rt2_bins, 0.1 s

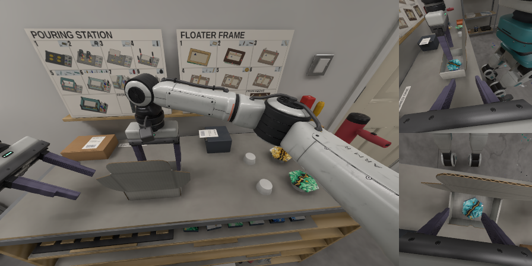R 474 45 939, 0 0 -100, 13 99 0, 98. L 436 257 966, -10 -76 -64, -99 12 0, 60. Base. Head -12 35. Camera 155 -17 1292, 80 -16 -58, -20 -98 0

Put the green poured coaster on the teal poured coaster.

0 126 109 128 128 127 127 48 128 128 128 128 128 128 135 128 128 128 128 128
